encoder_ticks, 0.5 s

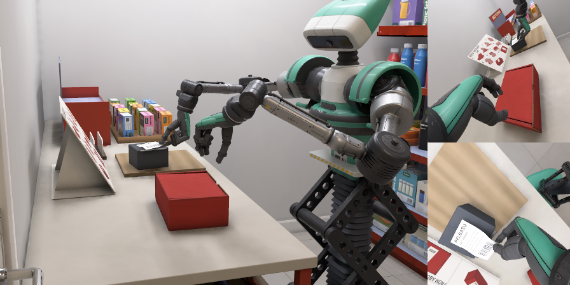R joints 65 69 -59 105 72 -80 -149, 542 -346 993, 82 3 -57, -57 -2 -82, 0, tips 15 41 124, 17 51 125, 6 44 64, -9 41 57, -21 41 52. L joints 56 49 -34 99 90 -73 -27, 530 166 1073, 10 -18 -98, -48 85 -20, 36, tips 15 -21 125, 23 -72 125, 6 -72 125, -10 -41 66, -22 -40 59. Torso joints 294. Base. Camera 923 1342 1379, -31 -92 -22, -95 32 1
2783,2837,1375,3244,2864,1142,351,0,15,41,124,17,51,125,6,44,64,-9,41,57,-21,41,52,2680,2610,1665,3172,3071,1221,1740,36,15,-21,125,23,-72,125,6,-72,125,-10,-41,66,-22,-40,59,294,0,0,2048

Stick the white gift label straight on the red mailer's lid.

2849,2822,1417,3256,2901,1041,359,0,17,61,115,20,33,116,6,45,63,-10,44,55,-21,41,52,2680,2610,1666,3172,3072,1221,1740,36,15,-21,125,23,-72,126,6,-72,125,-10,-41,66,-22,-40,59,294,0,0,2048
